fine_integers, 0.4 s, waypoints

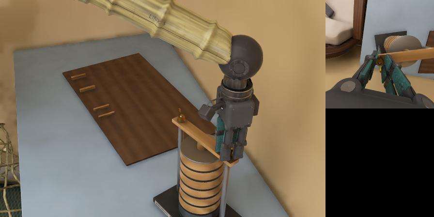R 886 -536 295, 0 1 -100, -16 99 1, 20. Base. Camera 693 -1276 942, 5 81 -58, 100 -6 0
88580,-53623,29518,2597,-31275,-137,2029,0,0,0

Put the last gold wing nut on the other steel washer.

88528,-53740,29439,2565,-31281,-161,4838,-1,2,1
